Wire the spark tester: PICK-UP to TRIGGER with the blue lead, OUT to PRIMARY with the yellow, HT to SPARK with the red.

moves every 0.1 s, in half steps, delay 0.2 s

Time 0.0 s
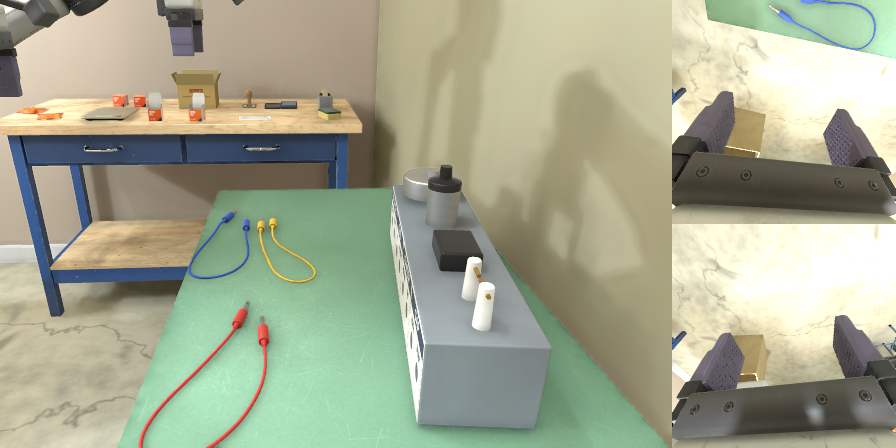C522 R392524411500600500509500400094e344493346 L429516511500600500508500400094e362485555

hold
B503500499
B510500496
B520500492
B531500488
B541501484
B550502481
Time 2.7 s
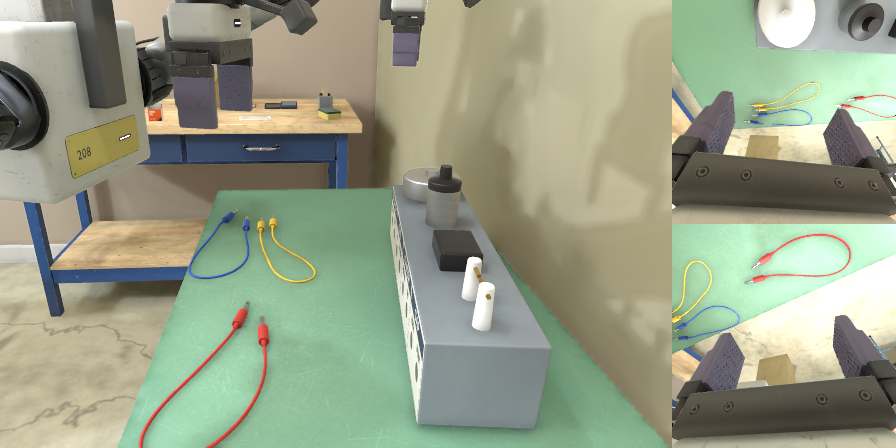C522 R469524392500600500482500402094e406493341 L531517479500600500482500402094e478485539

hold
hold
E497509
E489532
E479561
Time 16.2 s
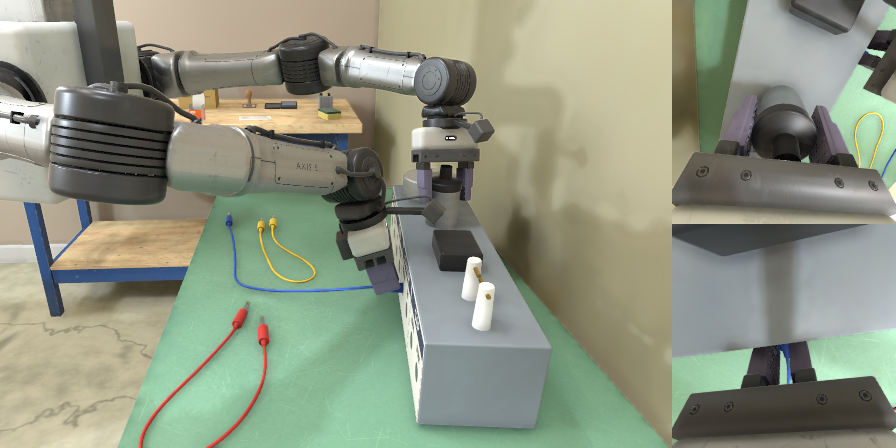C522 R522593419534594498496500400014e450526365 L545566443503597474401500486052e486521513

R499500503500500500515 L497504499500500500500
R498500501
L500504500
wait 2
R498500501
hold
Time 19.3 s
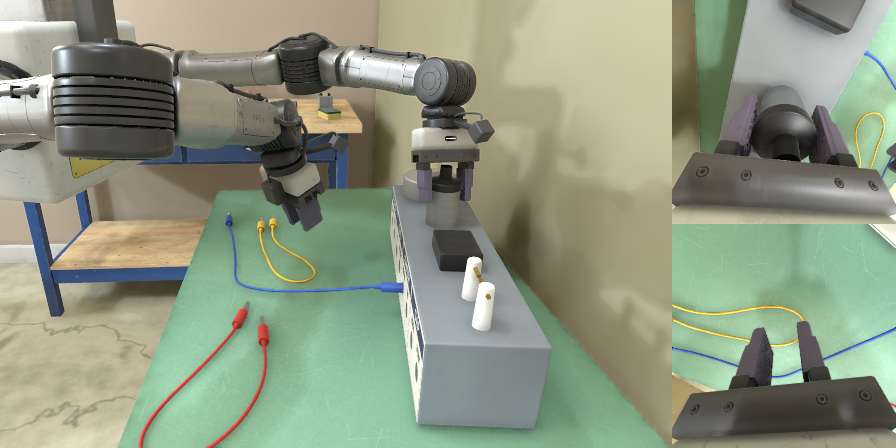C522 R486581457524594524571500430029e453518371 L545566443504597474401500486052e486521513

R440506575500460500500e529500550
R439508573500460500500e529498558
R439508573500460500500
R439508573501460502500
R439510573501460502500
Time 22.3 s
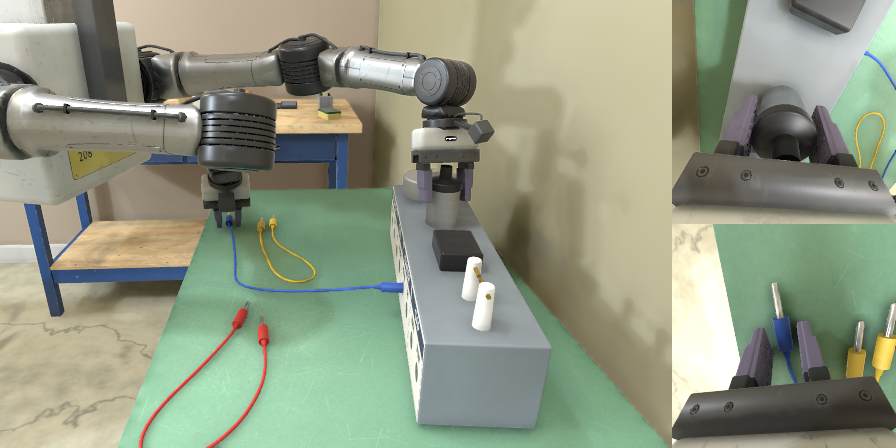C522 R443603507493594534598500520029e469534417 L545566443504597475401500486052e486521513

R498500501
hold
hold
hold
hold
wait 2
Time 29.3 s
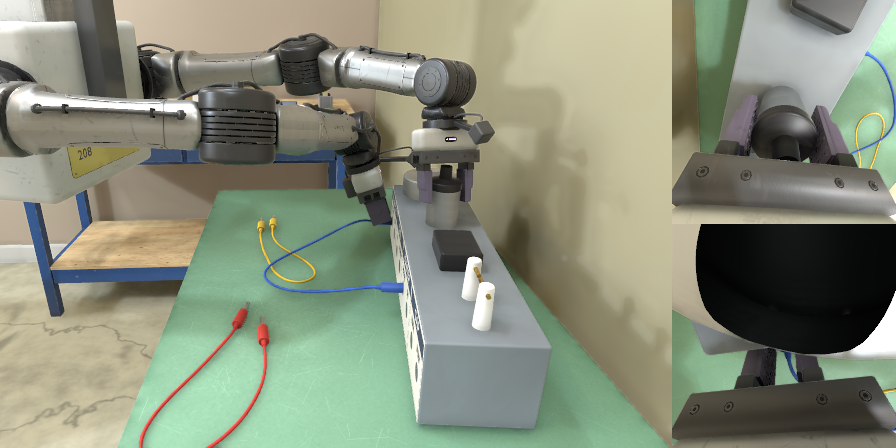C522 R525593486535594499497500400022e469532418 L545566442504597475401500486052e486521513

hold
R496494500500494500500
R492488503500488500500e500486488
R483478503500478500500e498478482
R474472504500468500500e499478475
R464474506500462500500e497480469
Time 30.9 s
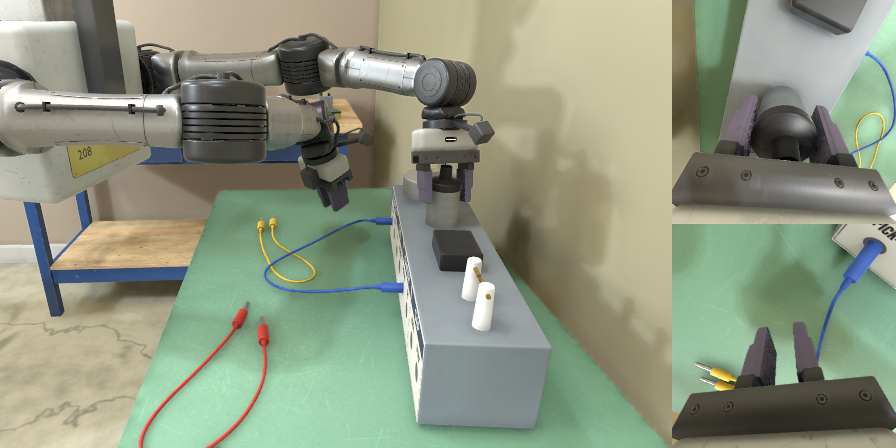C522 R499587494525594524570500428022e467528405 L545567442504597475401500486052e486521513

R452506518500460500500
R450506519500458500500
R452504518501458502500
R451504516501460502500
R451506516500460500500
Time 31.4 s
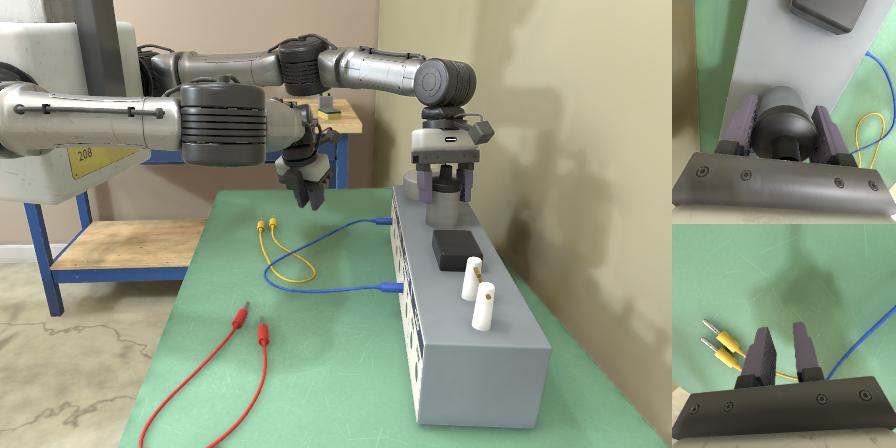C522 R487589498515594531591500458022e467529405 L545567442504597475401500486052e486522513

R451506516500460500500
R449504517498460501500e504502510
R451504516500460500500e503498512
R456502516500462500500
R467502511500472500500
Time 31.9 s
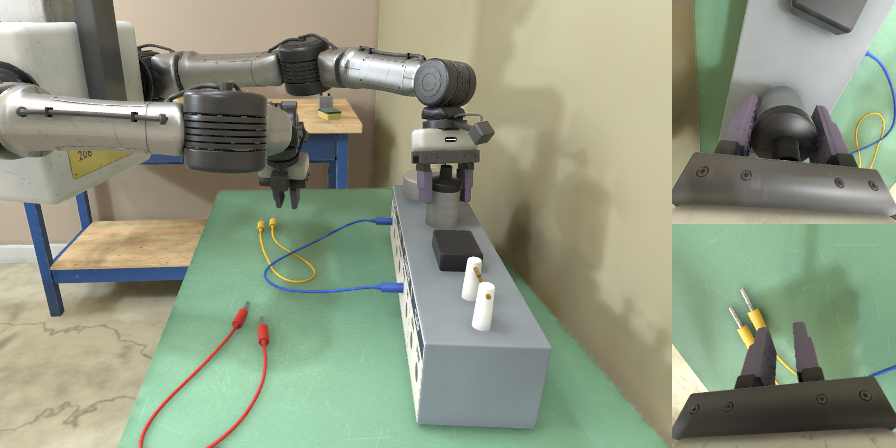C522 R474590502503594534600500493022e468531407 L545567442504597475401500486052e486521513

R478500506500482500500
hold
hold
R500500500
hold
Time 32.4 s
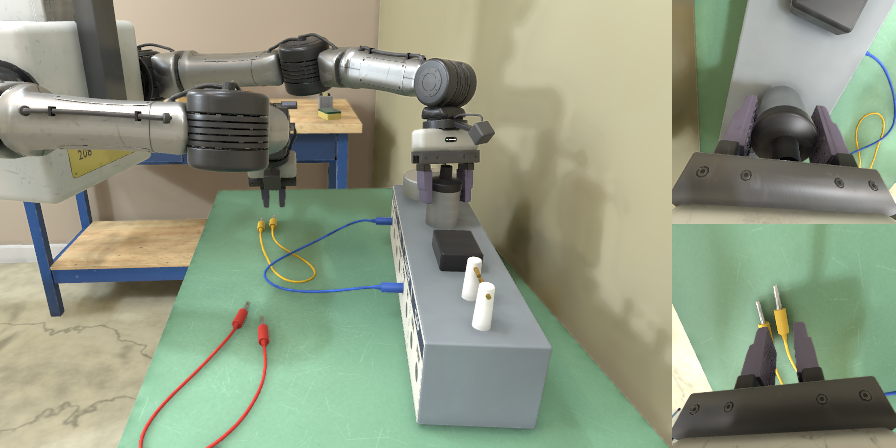C522 R469590504498594534600500508022e468531408 L545567442504597475401500486052e486521513

R500502500
R497514499498500501500
R497526499
R497534499
R497534499
R498534501
R500532500
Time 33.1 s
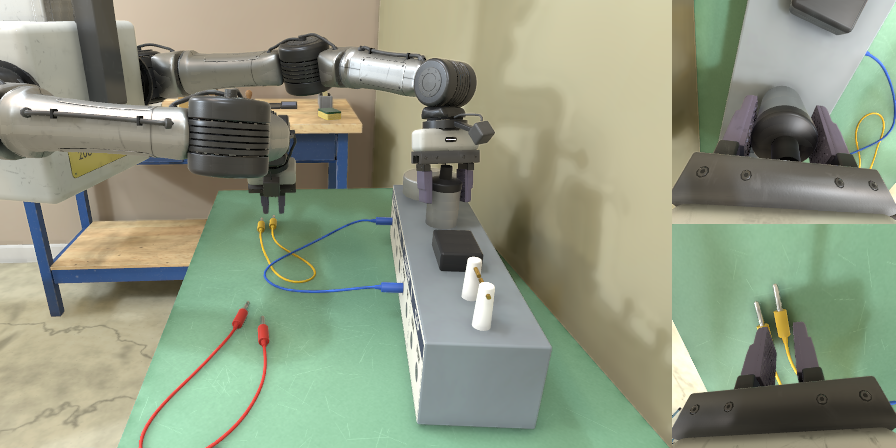C522 R468595504497594534600500508022e468535408 L545567442504597475401500486052e486521513

R500526500
R500520500
R500516500
R497514499
hold
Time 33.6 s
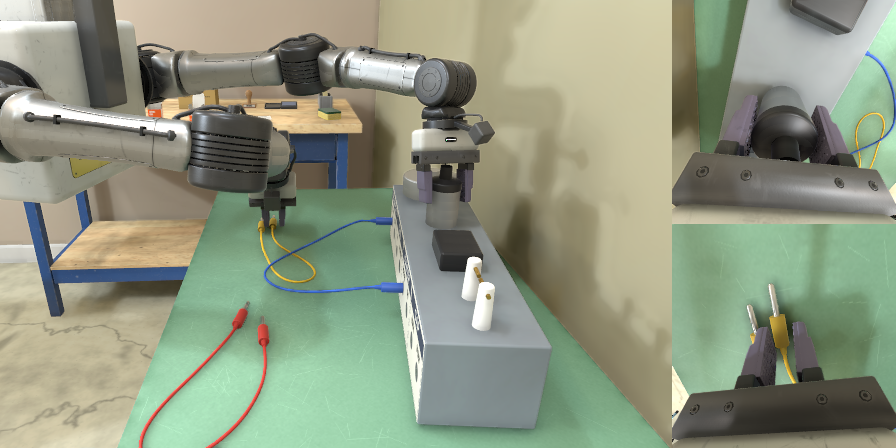C522 R468602504497594534600500508022e468539409 L545567442504597475401500486052e486521513

hold
hold
hold
R497500499500500500478
R494500501
R496500500
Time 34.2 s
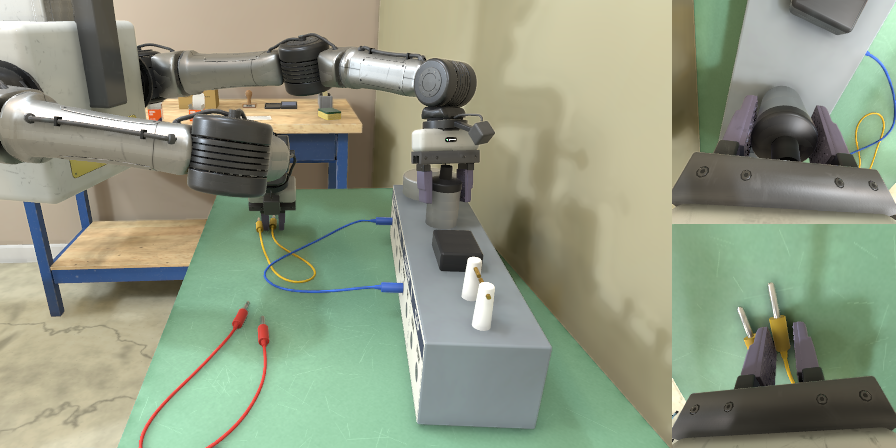C522 R468603504497594534600500508022e467540409 L545567442504597475401500486052e486521513

hold
hold
hold
hold
hold
R500488500500506500500
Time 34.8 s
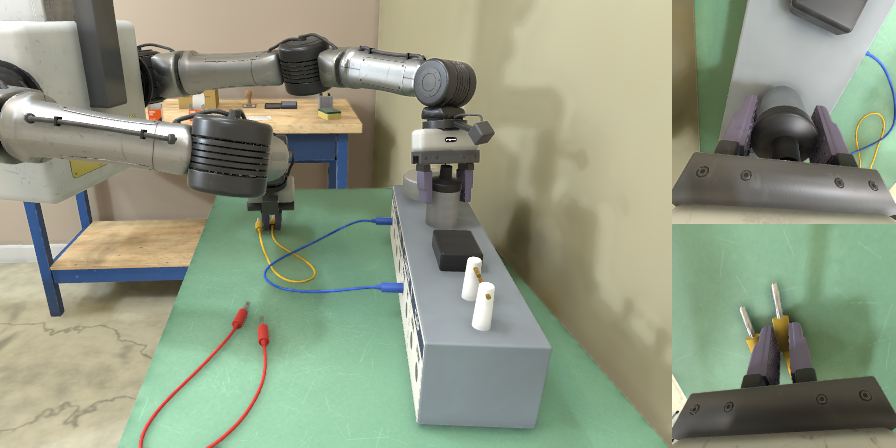C522 R468603504497594534600500508014e467540409 L545567442504597475401500486052e486521513

R501472494500512500500
R509454476500522500500e498464471
R517444455500532500500e494456452
R526448432500538500500e490458434
R531462420500540500500e482466424
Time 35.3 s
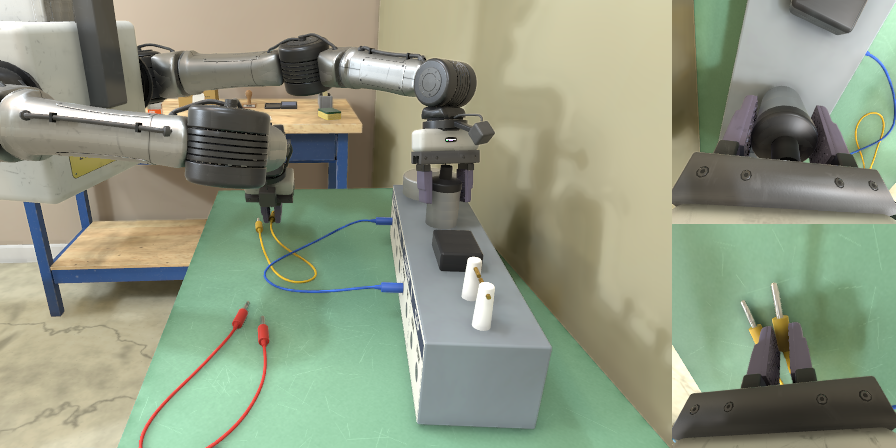C522 R469595499502594534600500493014e467534404 L545567442504597475401500486052e486521513

R532474412500540500500
R533478409500542500500
R535484408500542500500
R535488408500540500500
R535490408498540501500
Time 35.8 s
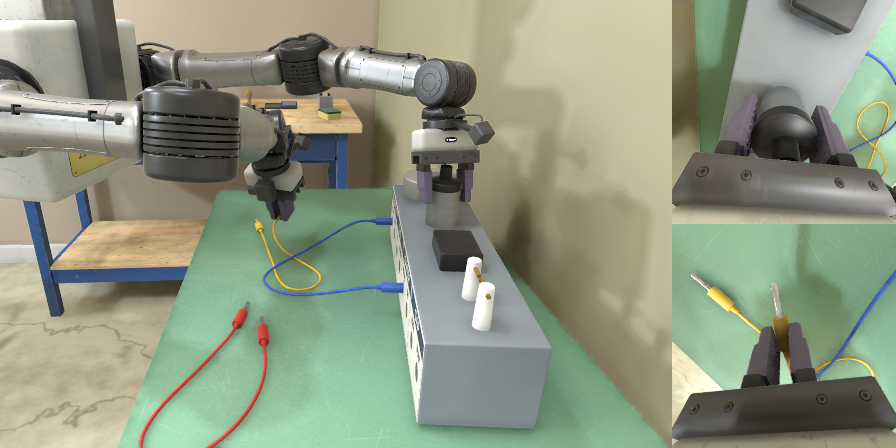C522 R478588477514594531591500457014e460528383 L545567442504597475401500486052e486521513

R535492408498540501500e462486434
R535492408500540500500e460486440
R537494407500540500500
R537496407500540500500
R537500407498540501500
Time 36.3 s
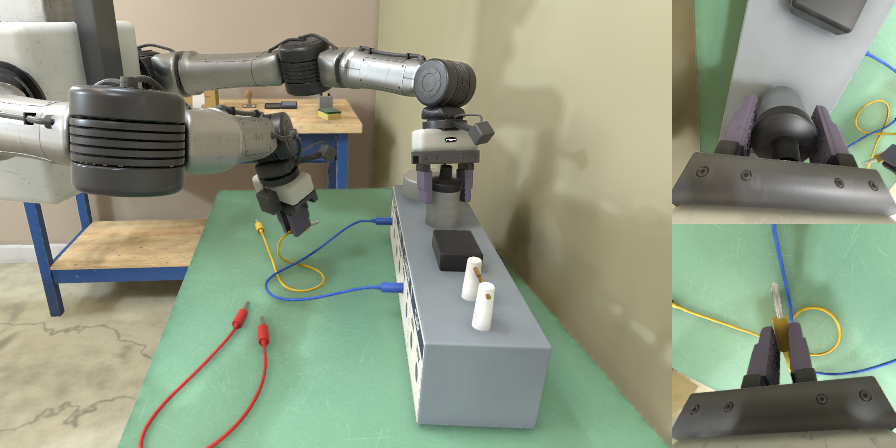C522 R487585453524594524570500428014e450525366 L545567442504597475401500486052e486521513

R537500407498542501500
R538502409499542498500
R539504408499540498500e465496465
R539506408500540500500
R543508410500540500500
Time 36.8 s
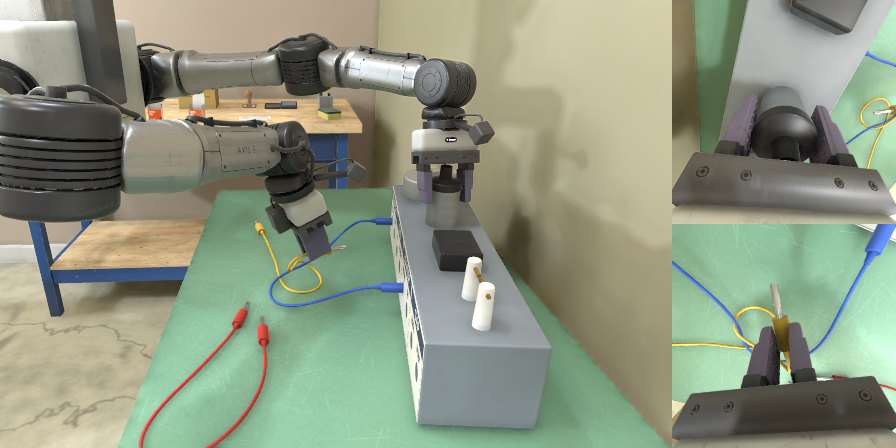C522 R496586429531594513539500408014e440526354 L545567442504597475401500486052e486522513

R544512414500540500500
R547522419498540501500
R549528430497538499500
R541528456499528498500 L500498500498500501500
R529520482499518498500
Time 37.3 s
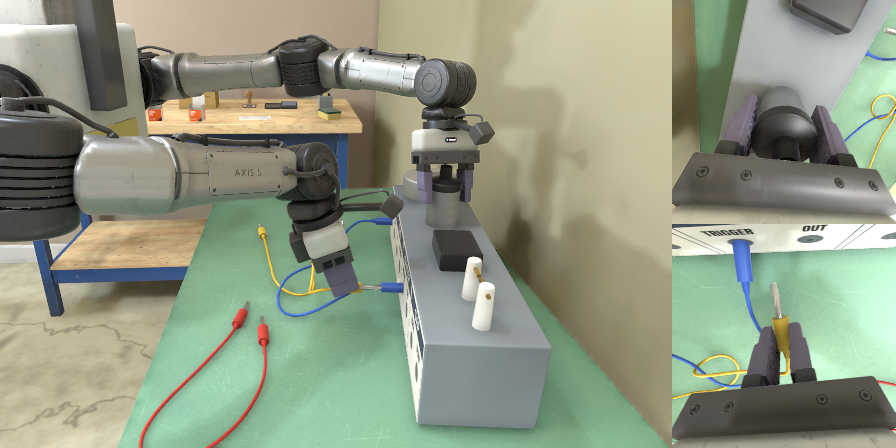C522 R508590407533594501505500400014e436529350 L545567442504597475401500486052e486522513

R514512496500508500500
hold
hold
hold
R504498502
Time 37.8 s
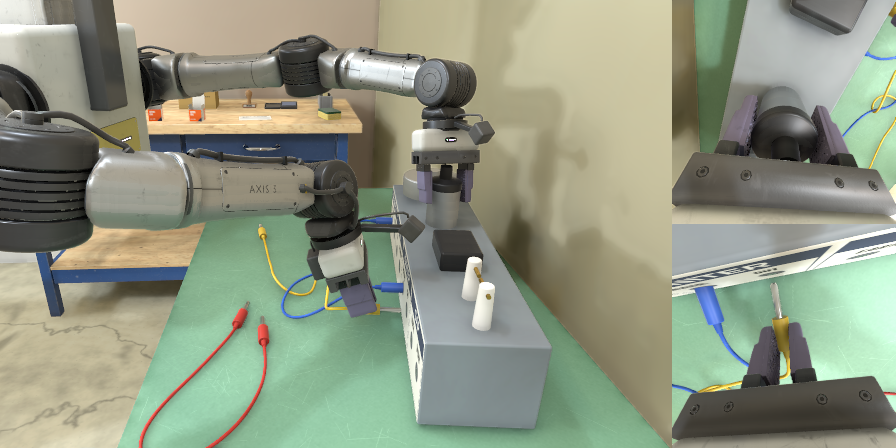C522 R512593404533594499496500400014e438530352 L545567442504597474401500486052e486522513

R508498502
R512498500
R512500500
R514500501
R517500501 L500500500
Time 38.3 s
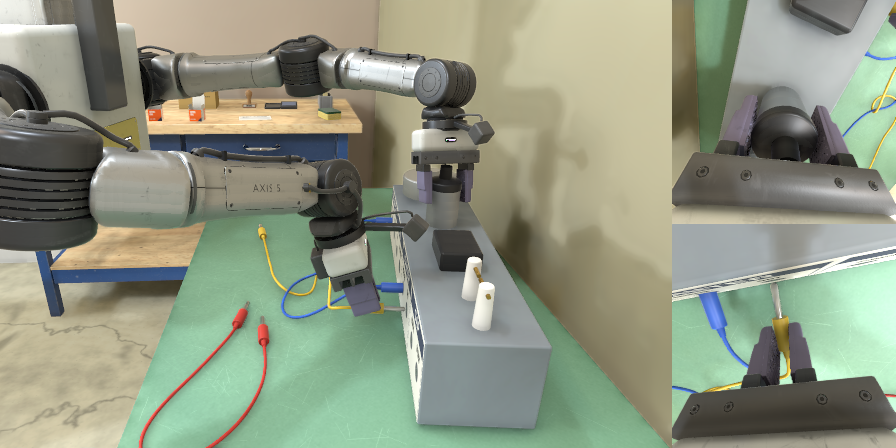C522 R514593404533594499496500400014e439530352 L545567442504597475401500486052e486522513

R522498501 L497502499500504500500
R523498500501500497500 L496506500500506500500
R523498500 L493510500500508500500
R524498501 L491514501500510500500
R524498501 L491514501500512500500
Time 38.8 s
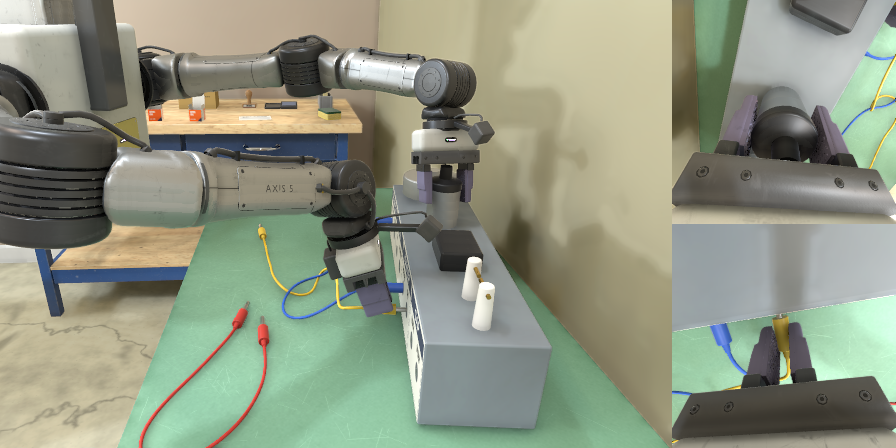C522 R518593404533594499496500400014e441531355 L545567442504597474401500486052e486522513

R526498500
R519498500
L491514501501510502500
R508498502 L494508499501506502500
R504498502 L497502499501502502500
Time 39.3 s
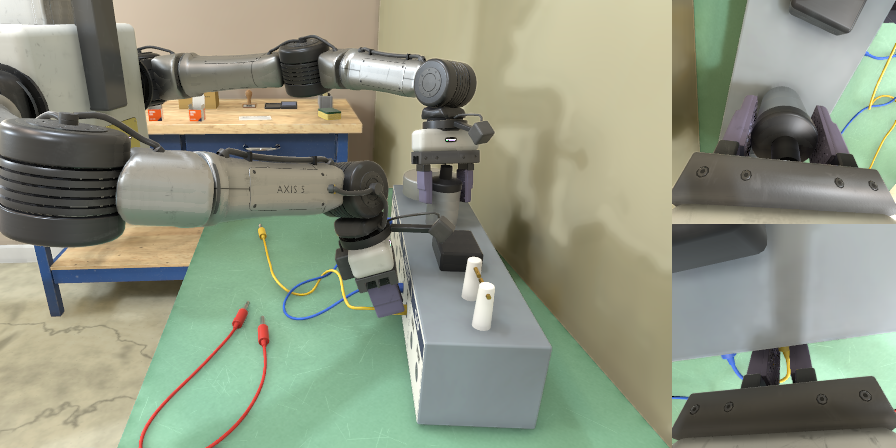C522 R521593404533594499496500400014e443531357 L545567442504597474401500486052e486522513

L498500501
R504498502
L498500501
R504498502500498500500
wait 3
R501500502501500497515
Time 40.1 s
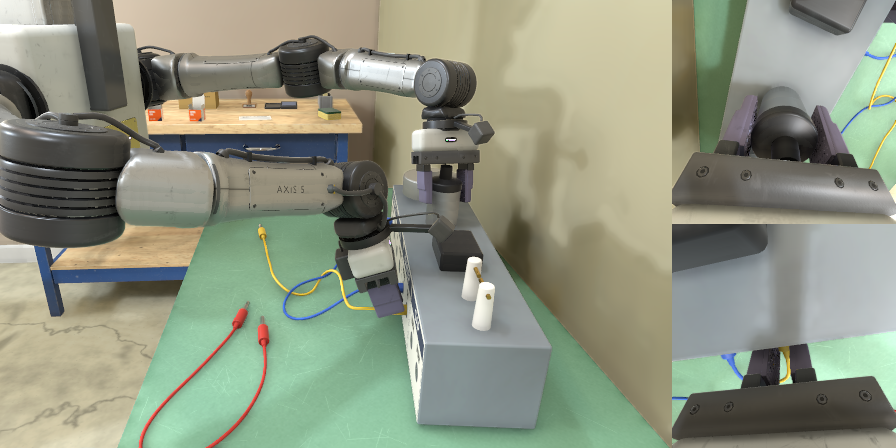C522 R521593404533594498496500400014e443532356 L545567442504597474401500486052e486522513

L500498500500500500500
hold
R501498502500498500500
hold
hold
hold
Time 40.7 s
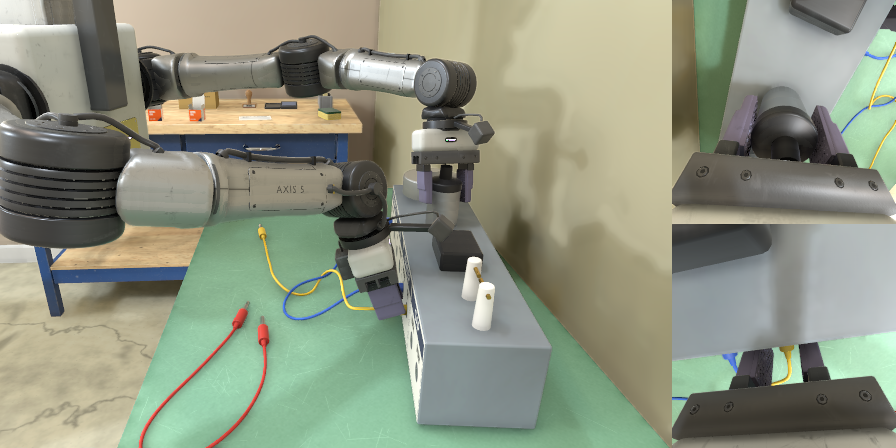C522 R521593404534594499497500400029e442532356 L545567442504597474401500486052e486522513

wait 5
R496490500500496500500 L500496500
R490478504500488500500
R478462514500478500500
R466456528500468500500e484470486
R457458545500462500500
R454470559500458500500
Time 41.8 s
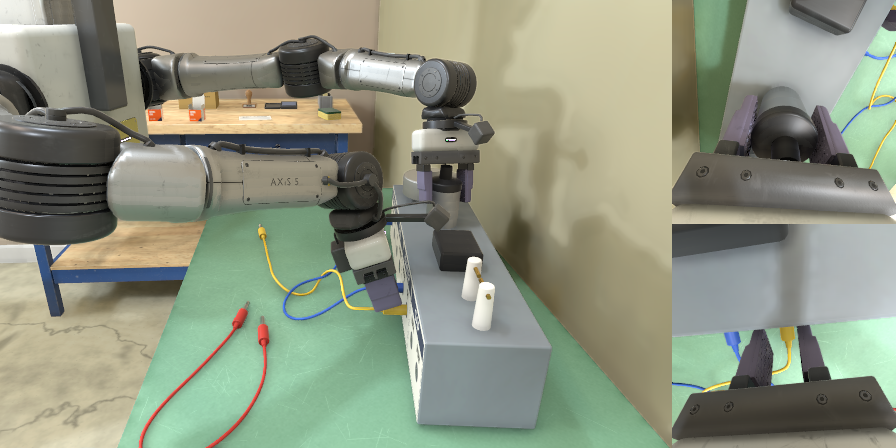C522 R518587406534594502508500400029e440528354 L545567442504597474401500486052e486522513

R452480567501458502500
R453488572501460502500
R455492572500460500500
R455494572500458500500
R455496572500458500500
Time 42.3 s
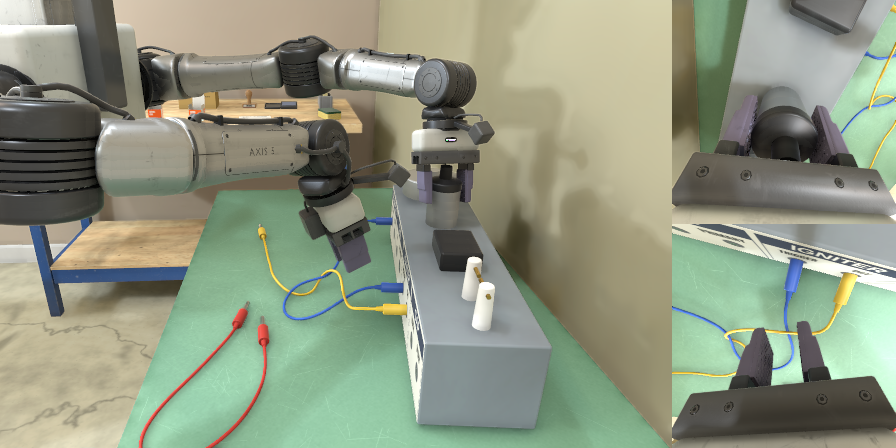C522 R506581422531594514543500410029e440525354 L545567442504597474401500486052e486522513

R456500574500460500500e521494522
R456502574500460500500
R456502574501458502500
R457502571501458502500
R458504573500460500500
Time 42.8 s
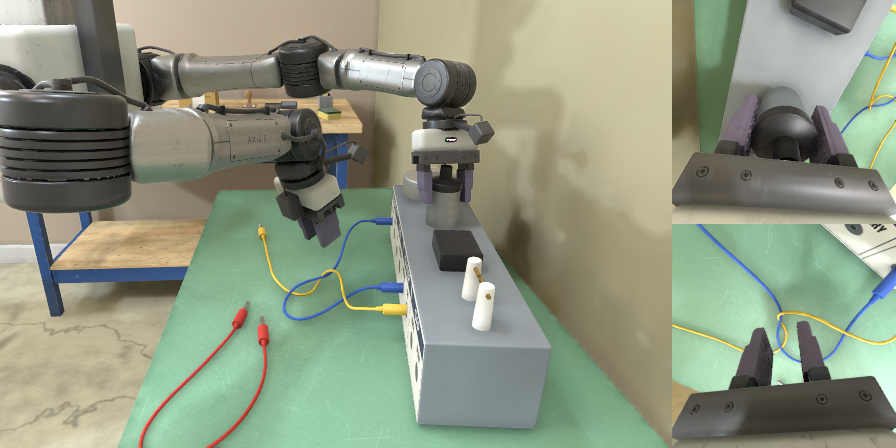C522 R494580441524594524572499431029e445525360 L545567442504597474401500486052e486522513

R458506573500460500500
R456508574500460500500
R457508571503460501500e531504547
R457508571503460501500
R457510571500458500500
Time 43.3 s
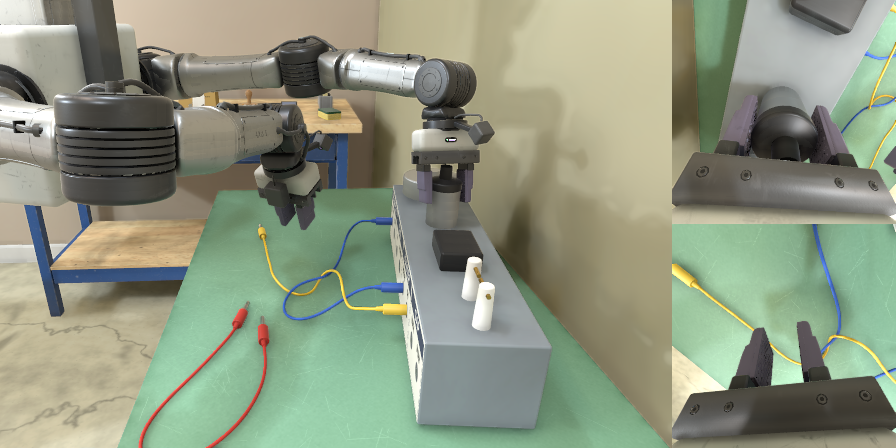C522 R483582460513594531592500462029e453527370 L545567442504597474401500486052e486522513

R458512573500458500500
R459516570500460500500
R458518568500460500500
R459520567500460500500
R462522564500462500500
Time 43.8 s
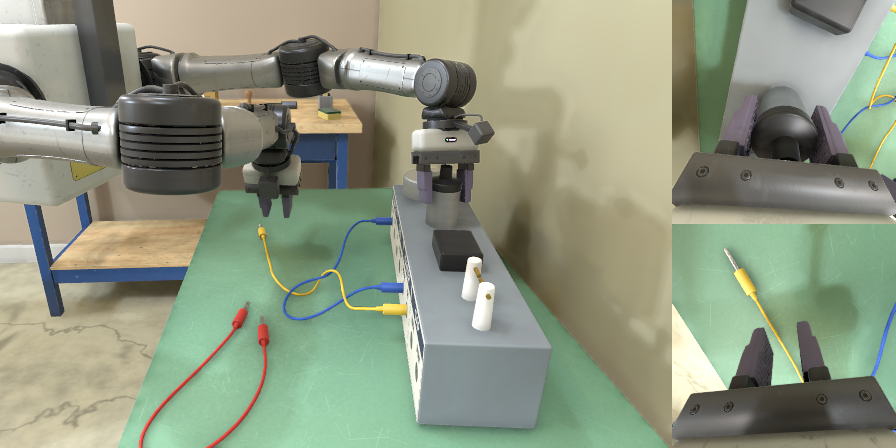C522 R472585479501594534600500498029e461530385 L545567442504597474401500486052e486522513

R472520546500472500500e517510546
R482516525500482500500
R494508509
hold
hold
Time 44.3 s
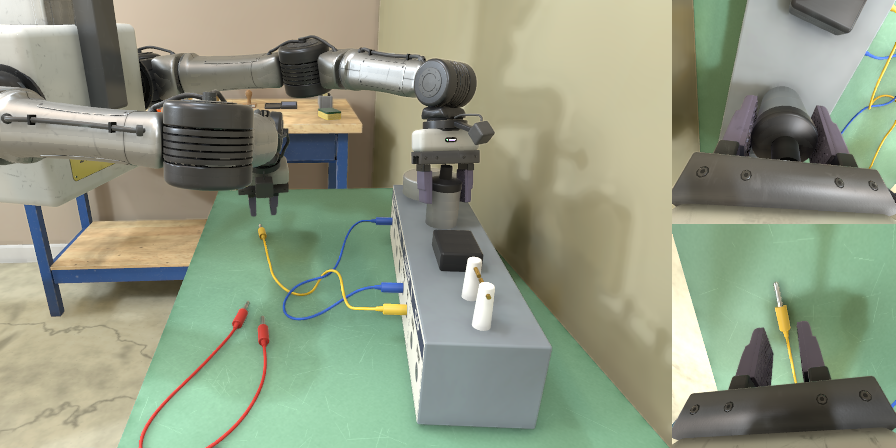C522 R464590491492594533597500523029e465533395 L545567442504597474401500486052e486522513

hold
hold
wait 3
R499516498
R499532498
R497542499
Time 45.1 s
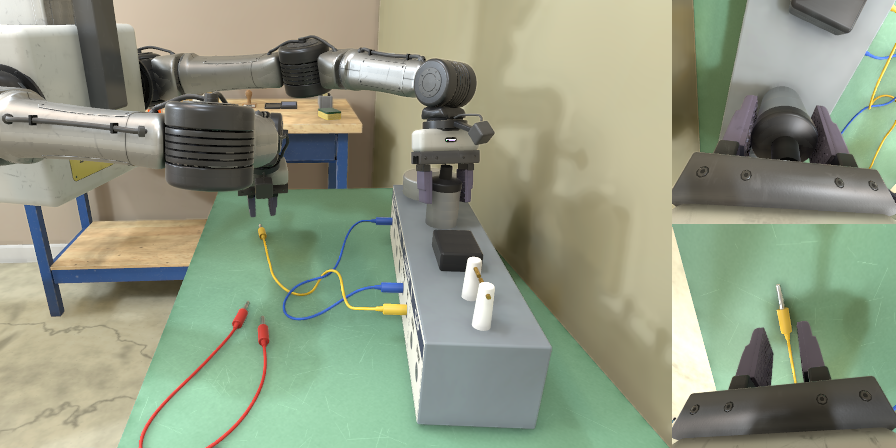C522 R464591491492594533597500523029e465533395 L545567442504597474401500486052e486522513

R500542500
R500538500
R500532500
R502522499
R502514499
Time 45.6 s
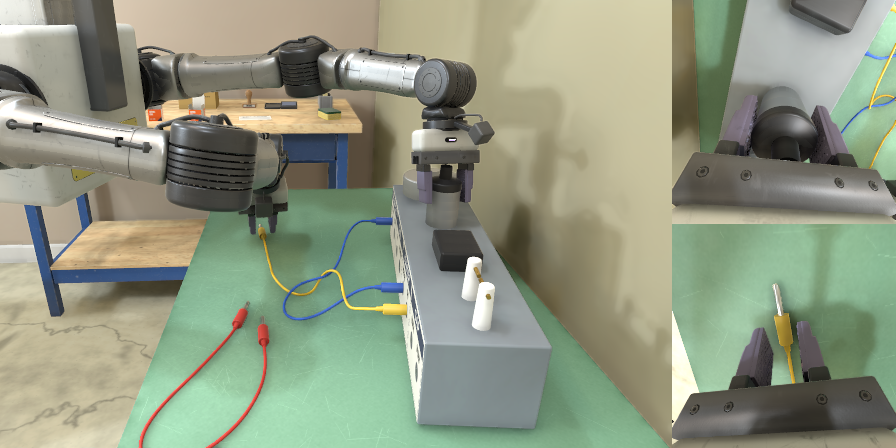C522 R464601491492594533597500523029e465540396 L545567442504597474401500486052e486522513

R502506499
hold
hold
R499502498501500502471
hold
R500502500500500500500
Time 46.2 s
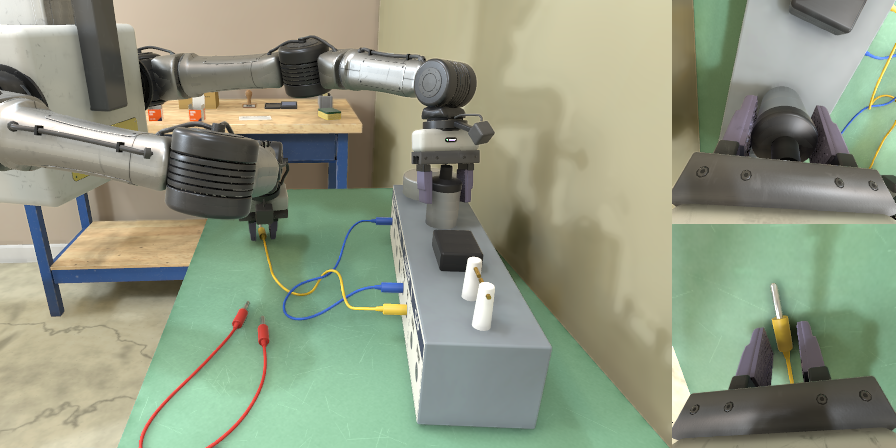C522 R464603491492594533597500523029e465541396 L545567442504597474401500486052e486522513

hold
R500500500
hold
hold
hold
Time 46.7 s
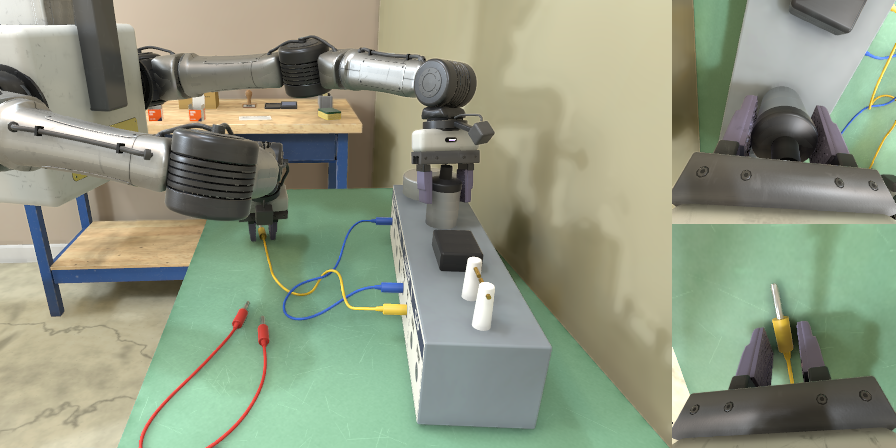C522 R464603491492594533597500523029e465542396 L545567442504597474401500486052e486522513

hold
hold
R500492500500504500500
R502482499500512500500
R506466494500522500500
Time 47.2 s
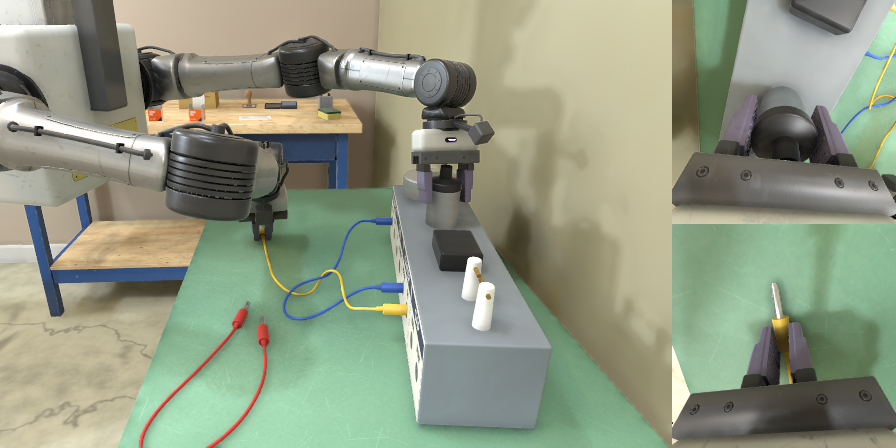C522 R464603491492594533597500523014e465541396 L545567442504597474401500486052e486522513

R512454488500532500500e498464485
R520450476500538500500
R528456466500540500500
R533466458500542500500
R536474456500542500500
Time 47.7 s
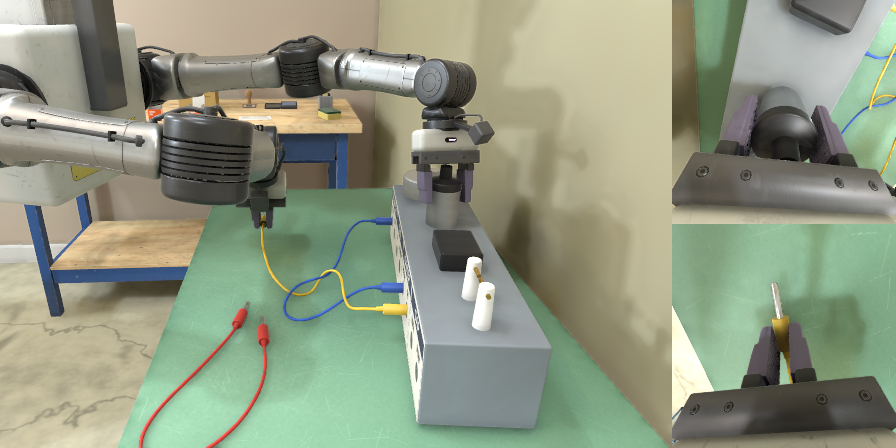C522 R467594487500594534600500498014e463534390 L545567442504597474401500486052e486522513

R539480453500540500500
R539482450500540500500
R540486450500542500500
R541488451500542500500
R542492450500540500500
